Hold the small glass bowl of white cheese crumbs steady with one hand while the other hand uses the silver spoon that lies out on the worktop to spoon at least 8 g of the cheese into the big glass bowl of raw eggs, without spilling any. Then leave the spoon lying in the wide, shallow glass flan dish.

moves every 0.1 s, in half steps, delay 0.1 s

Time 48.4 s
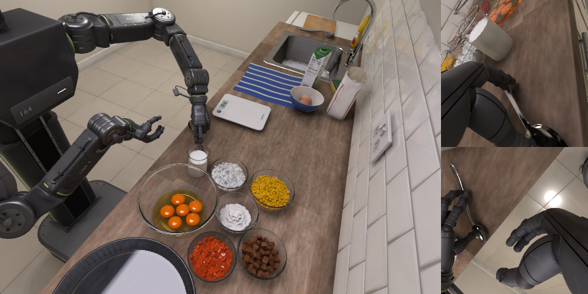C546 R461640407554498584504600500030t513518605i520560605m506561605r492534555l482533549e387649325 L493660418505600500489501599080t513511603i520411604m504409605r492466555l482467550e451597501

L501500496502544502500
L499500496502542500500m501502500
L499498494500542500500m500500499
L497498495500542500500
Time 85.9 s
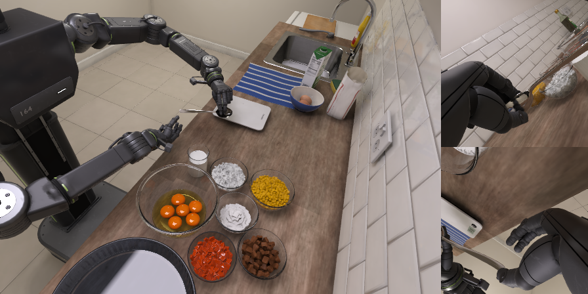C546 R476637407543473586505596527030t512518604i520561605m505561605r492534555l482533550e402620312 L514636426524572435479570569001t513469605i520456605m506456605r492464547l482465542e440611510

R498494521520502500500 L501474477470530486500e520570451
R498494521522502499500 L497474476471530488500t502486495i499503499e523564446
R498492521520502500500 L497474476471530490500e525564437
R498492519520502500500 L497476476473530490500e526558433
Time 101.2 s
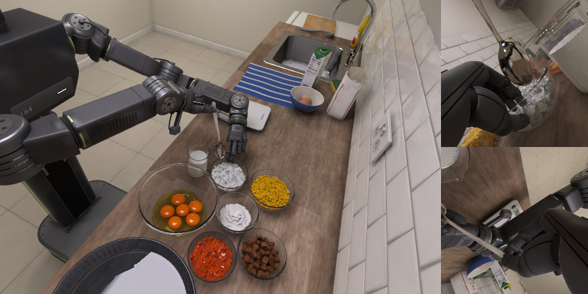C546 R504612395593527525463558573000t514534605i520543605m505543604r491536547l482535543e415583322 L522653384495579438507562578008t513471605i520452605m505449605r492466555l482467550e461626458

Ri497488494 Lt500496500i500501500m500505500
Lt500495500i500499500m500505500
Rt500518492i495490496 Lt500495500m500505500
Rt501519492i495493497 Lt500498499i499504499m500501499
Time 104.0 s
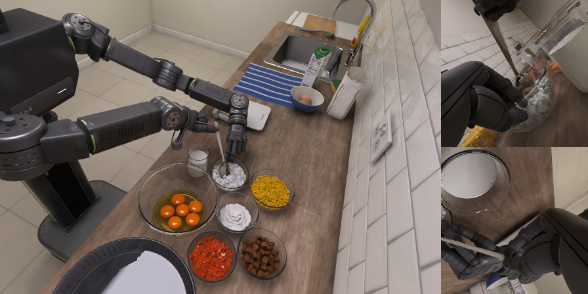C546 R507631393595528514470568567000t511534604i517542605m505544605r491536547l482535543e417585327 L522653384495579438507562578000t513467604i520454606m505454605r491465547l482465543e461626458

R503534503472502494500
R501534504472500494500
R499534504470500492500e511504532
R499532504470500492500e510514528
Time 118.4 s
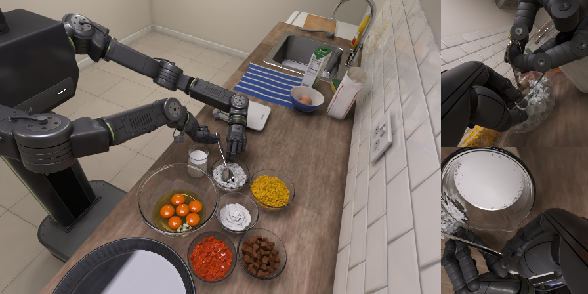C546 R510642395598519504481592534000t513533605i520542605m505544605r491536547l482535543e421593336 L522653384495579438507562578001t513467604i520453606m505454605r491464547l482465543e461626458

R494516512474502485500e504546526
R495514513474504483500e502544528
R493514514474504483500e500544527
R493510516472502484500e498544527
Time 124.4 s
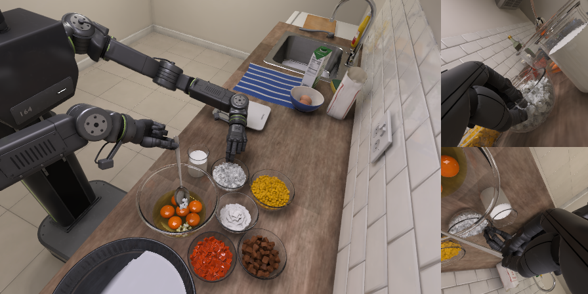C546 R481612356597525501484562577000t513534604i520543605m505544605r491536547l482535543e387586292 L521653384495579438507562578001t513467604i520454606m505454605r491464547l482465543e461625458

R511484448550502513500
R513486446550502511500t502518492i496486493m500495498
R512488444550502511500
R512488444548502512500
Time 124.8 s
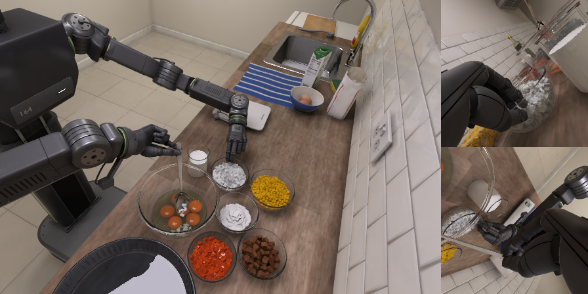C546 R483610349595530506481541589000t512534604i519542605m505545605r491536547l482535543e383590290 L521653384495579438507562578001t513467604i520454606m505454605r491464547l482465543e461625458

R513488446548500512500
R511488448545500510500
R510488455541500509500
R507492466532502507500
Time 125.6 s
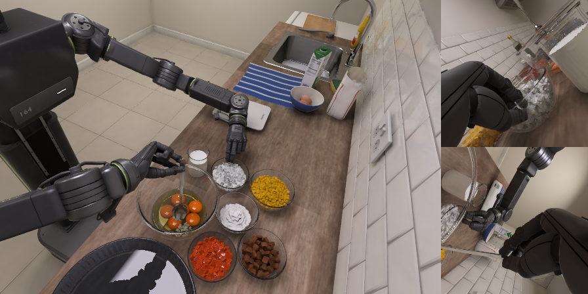C546 R486608337592535518479503598000t512534604i522540604m506545606r491536547l482535543e381602289 L521653384495579438507562578001t513467604i521454605m505454605r491464547l482465543e461625458

hold
hold
Rt505519492
hold
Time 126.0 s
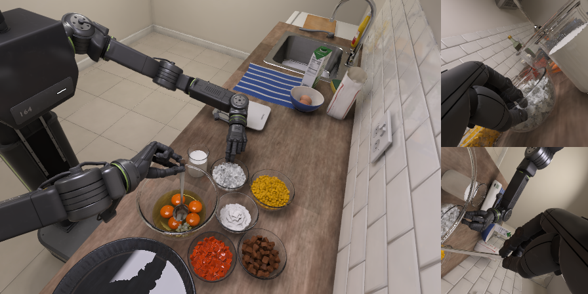C546 R486608337592535518479503598000t512533604i522540604m506545605r491536547l482535543e381602289 L521653384495579438507562578001t513467604i521454605m504454605r491464547l482465543e461625458

R498500502
hold
hold
Rt506519492i494489494
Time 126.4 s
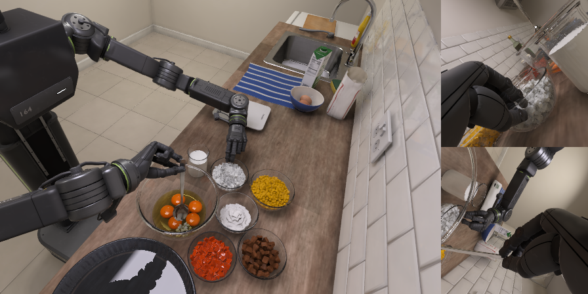C546 R487608337592535518479503598000t512533604i522540604m506545605r491536547l482535543e381602289 L521653384495579438507562578001t513467604i521454605m504454605r491464547l482465543e461625458

hold
hold
R496492511498500498500
R493486522495500495500
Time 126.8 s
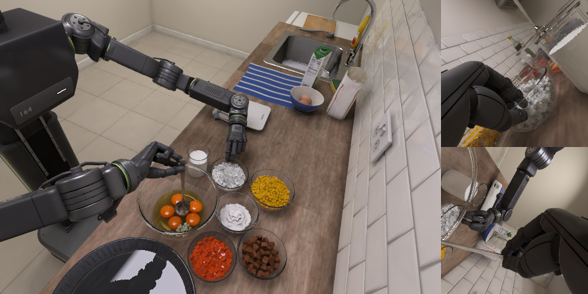C546 R487608337592535518479503598000t512533604i519541605m505545605r491536547l482535543e381602289 L521653384495579438507562578001t513467604i521454605m504454605r491464547l482465543e461625458

R488476546490498490500t507519492i497488495
R484468565484496485500
R481460582480496482500
R479456591477494480500
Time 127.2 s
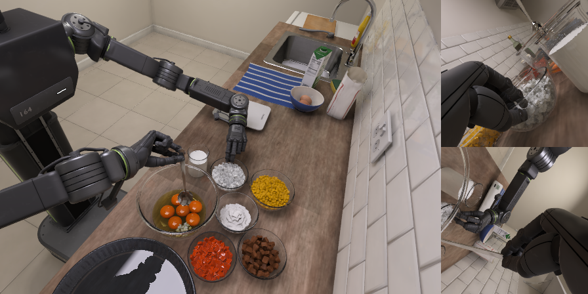C546 R485605344593531517479510597000t513534604i520542605m505544605r491536547l482535543e382600289 L521653384495579439507562578001t513467604i521454605m504454605r491464547l482465543e461625458

R481454597475494481500
R487458597473494481500
R501466598472494484500
R518476598471494488500e561432544
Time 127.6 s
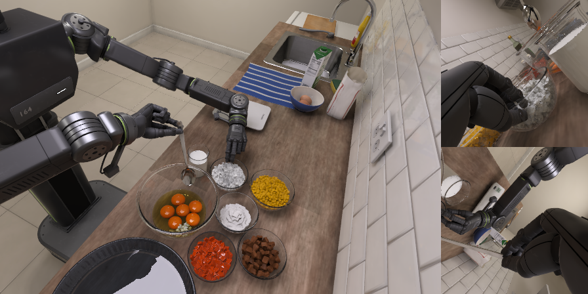C546 R483597361596523516478527594000t513534604i520542605m505544605r491536547l482535543e387589291 L521653384495579438507562578001t513467604i521454605m504454605r491464547l482465543e461625458

R538488596470494492500
R550496597469494497500
R560502595469494497500
R562504595469494497500
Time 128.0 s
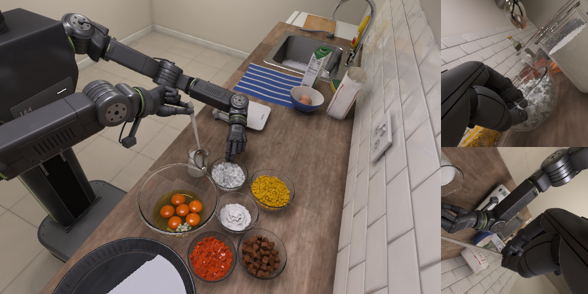C546 R491596376596522516476543587000t513534604i520542606m505544605r491536547l482535543e399579302 L521653384495579438507562578001t513467604i521454605m504454605r491464547l482465543e461625458

R559510589469494497500
R553516582471494498500
R542530569477494499500
R531544555484492500500
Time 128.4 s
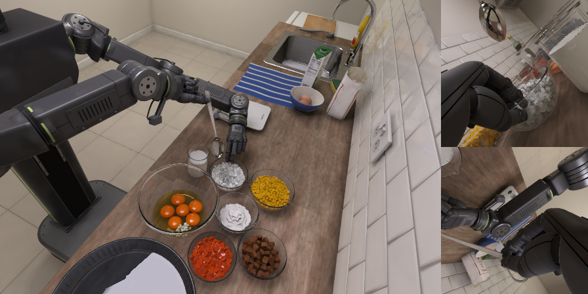C546 R500598390596524515473557578000t514533604i520542606m505544605r491536547l482535543e410576316 L522653384495579438507562578001t513467604i521454605m504454605r491464547l482465543e461626458

R521554538487492499500
R512558526492492500500
R506550517494494499500
R503538512496494501500
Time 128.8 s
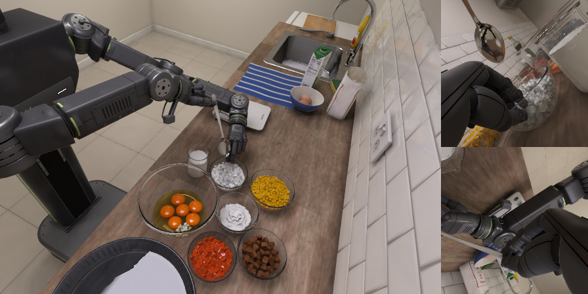C546 R504607395595525518470561573000t514533604i520542606m505543605r491536547l482535543e414580322 L522653384495579438507562578001t513467604i521454605m504454605r491464547l482465543e461626458

R499522506
R498510502500498500500
hold
R496498501
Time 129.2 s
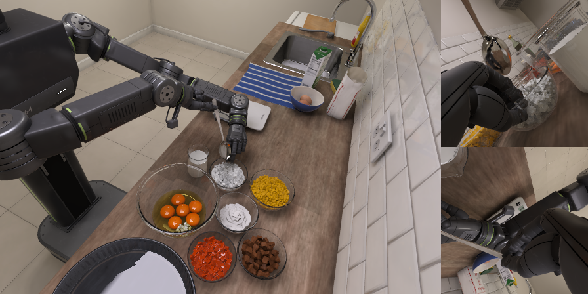C546 R504610396595525519469562572000t514533604i520542606m505543605r491536547l482535543e415582323 L522653384495579438507562578001t513467604i521454605m504453605r491464547l482465543e461626458

Ri496486493m499496498
hold
R496502499498500500500
R495510497495500505500 Lt500491497m500505498
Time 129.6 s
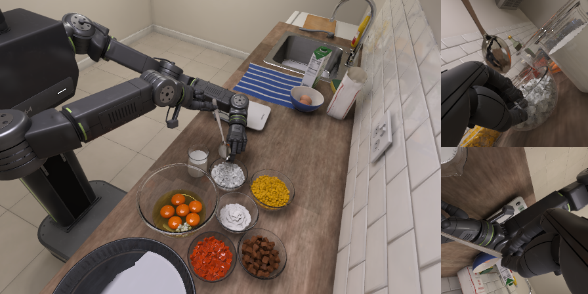C546 R504610396595525519469562572000t514533604i520542605m504544605r491536547l482535543e415581323 L522653384495579438507562578001t513467604i521454605m504453605r491464547l482465543e461626458

R495522495493502508500
R494536493492502510500
R494546491492502510500
R496552491t504518492
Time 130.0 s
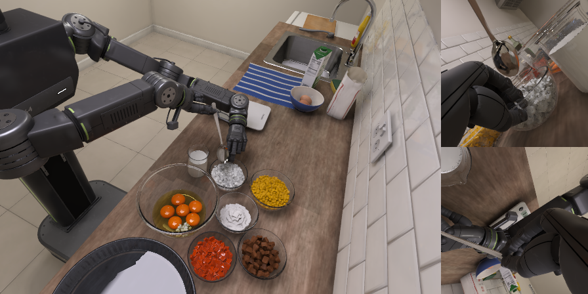C546 R504615395594530518466563570000t514533604i520542605m504544605r491536547l482535543e416582324 L522653384495579438507562578001t513467604i521454605m505454605r491464547l482465543e461626458

R498550492495502503500
R501546494494504499500
R501540494491504498500
R503538495491506496500
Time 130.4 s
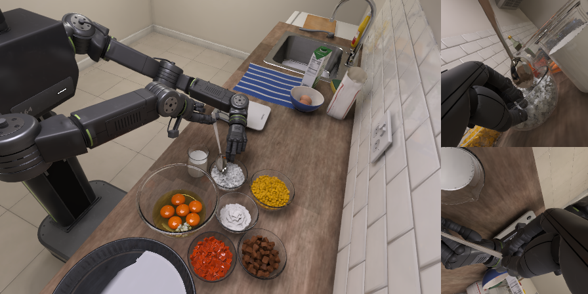C546 R504622394593532515466564569000t514533604i520542605m504543605r491536547l482535543e416585324 L522653384495579438507562578001t513467604i521454605m505454605r491464547l482465543e461625458

R503534497488506494500e508496517
R504534499484506493500
R502534502480508492500
R501534504478508493500
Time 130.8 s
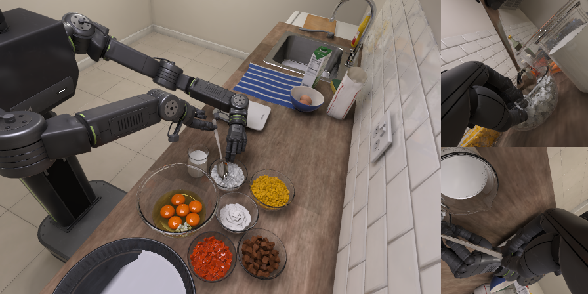C546 R506629394595530510471571564000t513533604i520542605m504544605r491536547l482535543e418584327 L522653384495579438507562578001t513467604i521454605m505454605r491464547l482465543e461625458

R501534506477508491500
R501534506475506491500
R501534506475506491500e513516532
R503532505474506492500e510532526
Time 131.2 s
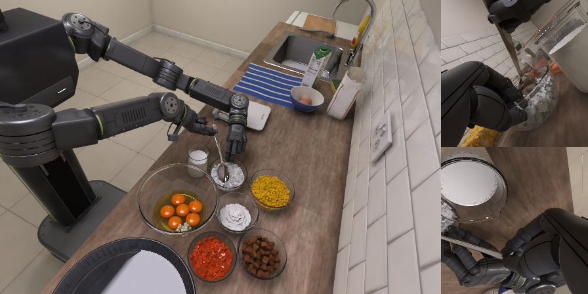C546 R507635395597526502477580555000t513533604i520542605m504544605r491536547l482535543e420583332 L522653384495579438507562578001t513467604i521454605m505454605r491464547l482465543e461625458

R501530506475506491500e512542526
R503530505475506491500e510548525
R501528506475504491500e510542525
R499526504474502492500e508540527
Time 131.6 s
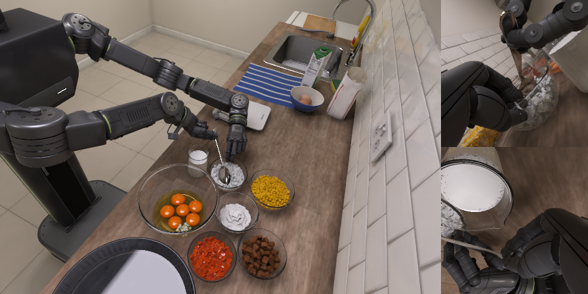C546 R508640395598522496482588544000t513533604i520542605m504544605r491536547l482535543e421590336 L522653384495579438507562578001t513467604i521454605m505454605r491464547l482465543e461626458

R497522505475502491500e505530523
R495522505476502493500e506528525
R495518507476500493500e506524527 Lt501491497i498507498m500505497
R493518508476500493500e503524524
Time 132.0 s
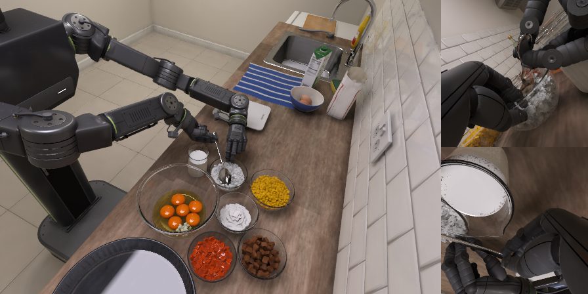C546 R508643396598517493486594532000t513533604i520542605m504544605r491536547l482535543e422594340 L522653384495579438507562578001t513467604i521454605m505454605r491464547l482465543e461625458

R493514506475500491500e503524522
R493514508477500491500e503526524
R493512508477498491500e503526522
R492510508477498491500e500530518
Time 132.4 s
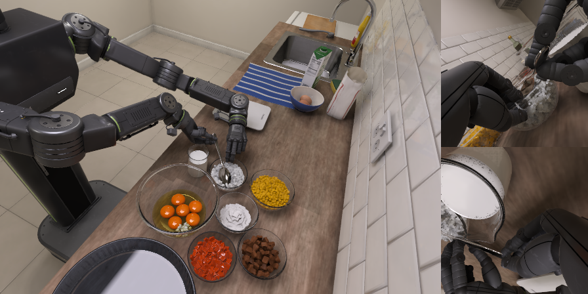C546 R507646397599511491491598519000t514533604i520542605m504543605r491536547l482535543e423598343 L522653384495579438507562578000t513467604i521455606m505454605r491464547l482465543e461625458

R490508508475496489500t503519492i496486493m501497499e500536518
R490504508475496489500e497536515
R489504507473496490500e497536515
R487502507473494490500e497534513
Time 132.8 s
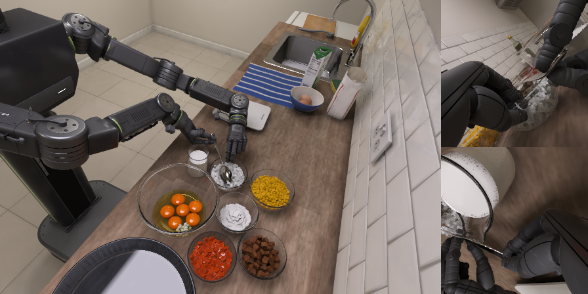C546 R506647399600505493495600506000t513533604i518543605m506543605r491536547l482535543e422603345 L522653384495579438507562578000t513467604i521455606m505454605r491464547l482465543e461625458

R487498507471494488500e494534510
R487494507471494488500e494530510
R488482503471492488500e495526505
R487470499471492488500e498510498
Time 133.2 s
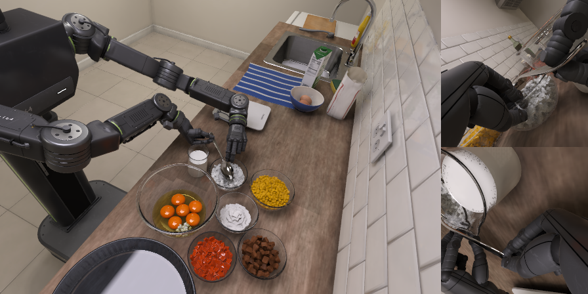C546 R505646400600498496501599490000t513533604i518543605m506543605r491536547l482535543e422608347 L522653384495579438507562578000t513467604i521455606m505454605r491464547l482465543e461625458

R489460496471490488500e501496494
R491462496475492489500
R493470495482494492500
hold
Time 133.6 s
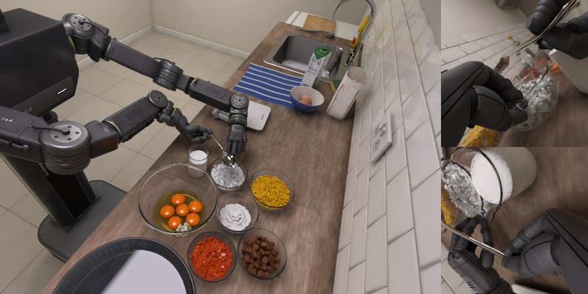C546 R504641400600492502508597476000t513533604i518543605m506543605r491536547l482535543e422607345 L521653384495579438507562578000t513467604i521454606m505454605r491464547l482465543e461626458

hold
hold
Rt502518492i498486493m499499499
hold
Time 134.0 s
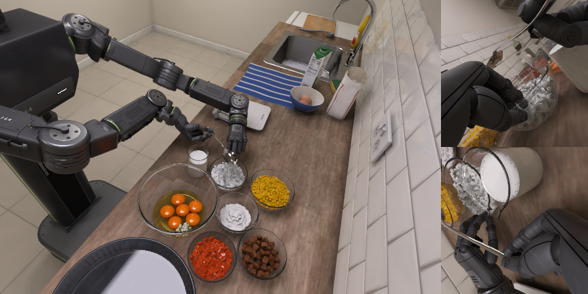C546 R503640400600491502509596475000t513533604i518543605m505543605r491536547l482535543e422606345 L522653384495579438507562578000t513467604i521454606m505454605r491464547l482465543e461626458

hold
hold
R496496499
R497496497
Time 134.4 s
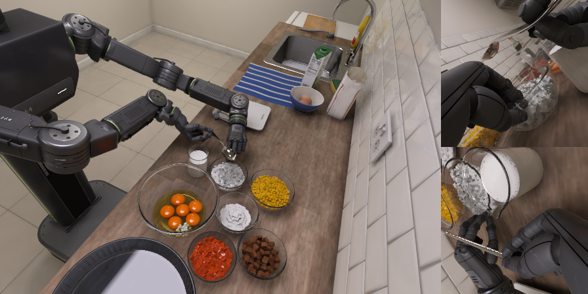C546 R503640400600491502509596475000t513533604i520542605m505544605r491536547l482535543e422606345 L522653384495579438507562578000t513467604i521454606m505454605r491464547l482465543e461626458

hold
hold
hold
hold
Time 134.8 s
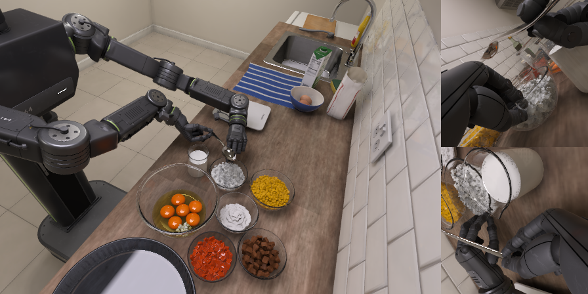C546 R503639399600492502509596475000t513533604i520542605m505544605r491536547l482535543e422606345 L522653384495579438507562578000t513467604i521454606m505454605r491464547l482465543e461626458

hold
hold
Lt502491497i498508497
R496496501502500502500
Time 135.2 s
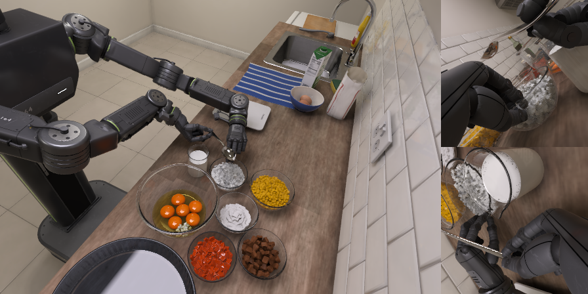C546 R504639399600491502509596475000t513533604i520542605m505544605r491536547l482535543e422606345 L522653384495579438507562578000t513467604i521454606m505454605r491464547l482465543e461626458

R496492501507500503500
R494482501516500507500
R494472501527500510500
R495464503534500515500
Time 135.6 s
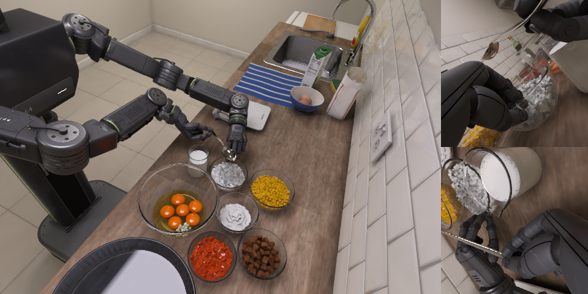C546 R503638400600495502506598481000t513533604i520542605m505544605r491536547l482535543e422606343 L522653384495579438507562578000t513467604i521455606m505454605r491464547l482465543e461626458

R495458503541500518500
R495456503543500517500e496484474
R495454505545500519500e499470476
R495454503545500519500e498460472
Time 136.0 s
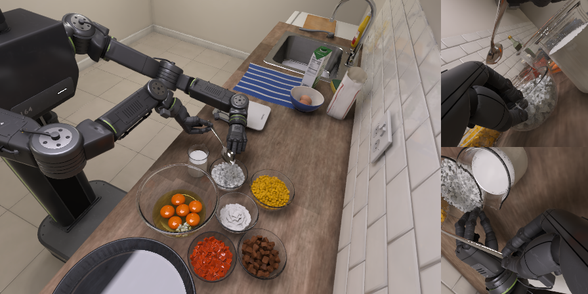C546 R503632400600504501496600504000t513533604i520542605m505544605r491536547l482535543e421603339 L522653384495579438507562578000t513467604i521455606m505454605r491464547l482465543e461625458

R495454503545500519500e498458474
R496454499545500519500e496466472
R499454494545500519500e494480473
R501454485543498519500e491490469
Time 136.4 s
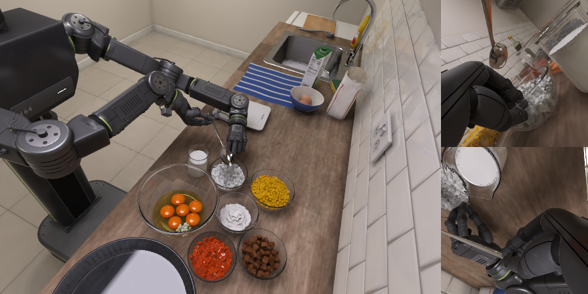C546 R503625401599514503485595529000t513533604i520542605m505544605r491536547l482535543e421597335 L522653384495579438507562578000t513467604i521455606m505454605r491464547l482465543e461625458

R505454476543498519500
R508454470545500519500
R511454465545500519500
R511456465545500519500
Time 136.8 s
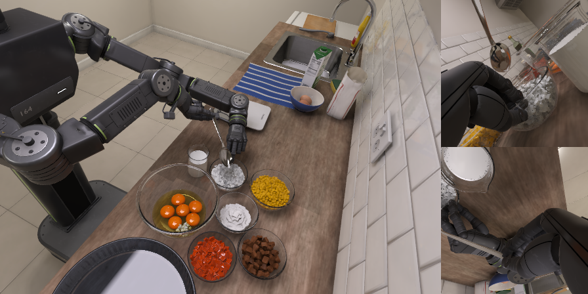C546 R504618397597524508475583551000t513533604i520542605m505544605r491536547l482535543e419597329 L522653384495579438507562578000t513467604i521455606m505454605r491464547l482465543e461625458

R510456463545500519500
R511458465545500517500
R509462465545502517500
R507470468546504512500
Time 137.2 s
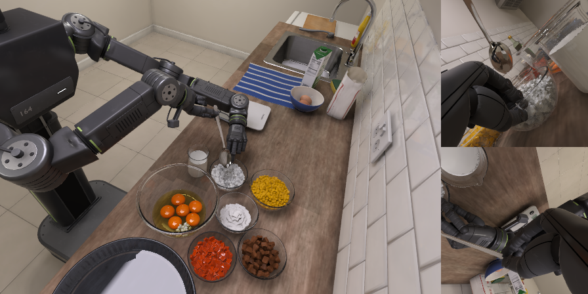C546 R506612392594531515468565569000t513533604i519542605m505544605r491536547l482535543e417599326 L522653384495579438507562578000t513467604i521455606m505454605r491464547l482465543e461625458

R507476468547506510500
R508484470546508506500
R506486472548508506500
R506490474548510504500
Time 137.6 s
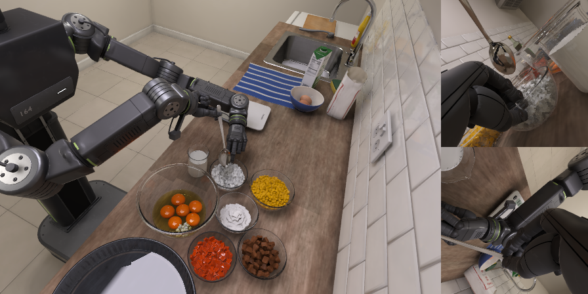C546 R508609387593531520468543584000t513533604i519542605m505544605r491536547l482535543e415604323 L522653384495579438507562578000t513467604i521455606m505454605r491464547l482465543e461625458

R505490474548510504500t503518493m500496499
R505490474546510504500
R505490474546510504500
R505492476542508505500
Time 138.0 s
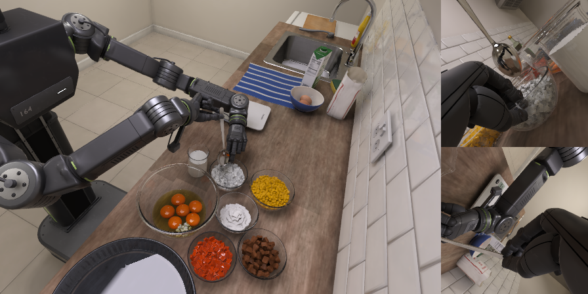C546 R509608384593529522471522593000t512533604i519542605m505545606r491536547l482535543e413610322 L522653384495579438507562578000t513467604i521455606m505454605r491464547l482465543e461625458

R504494481533506503500
R501494487523504501500m500495497
hold
hold
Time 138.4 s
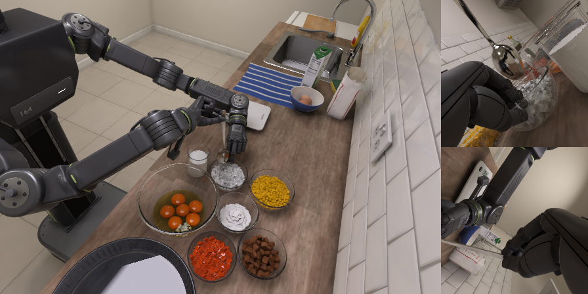C546 R510607381593526524474504597000t512533604i519542605m506544605r491536547l482535543e411615321 L522653384495579438507562578000t513467604i521455606m505454605r491464547l482465543e461625458

hold
hold
hold
hold
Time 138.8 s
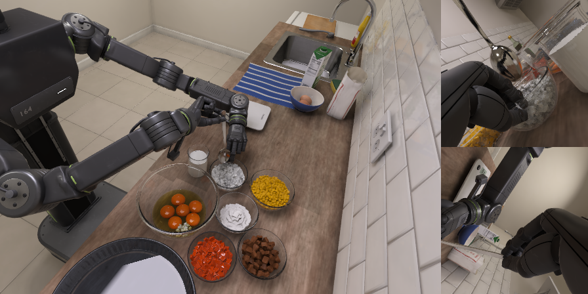C546 R510607381594526524474503597000t512533604i519542605m506545605r491536547l482535543e411616321 L522653384495579438507562578000t513467604i521455606m505454605r491464547l482465543e461625458

R496498501
hold
hold
R498506500500500502500
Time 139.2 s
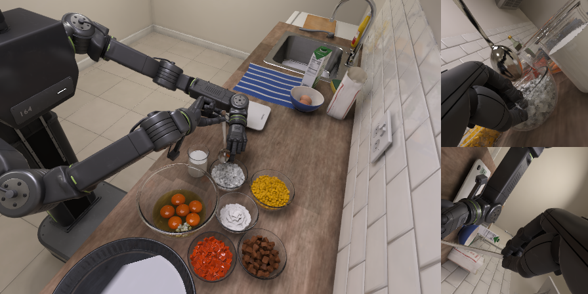C546 R510607381594526524474503597000t512533604i519542605m506545605r491536547l482535543e411616321 L522653384495579438507562578000t513467604i521455606m505454605r491464547l482465543e461625458

R500516502501500504500
R505530503500498508500
R507540503498498509500 Lt500491497
R505546503t505518492i497488494m499494497
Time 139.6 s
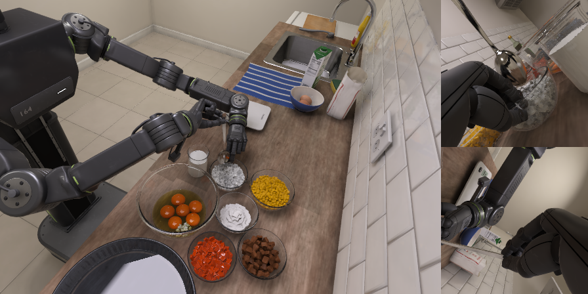C546 R511611381592529525474502596000t512533604i519542605m506545605r491536547l482535543e411616323 L522653384495579438507562578000t513467604i521455606m505454605r491464547l482465543e461625458

R501546504497500503500
R497542505494500499500
R495538507489500498500
R492532512478498495500
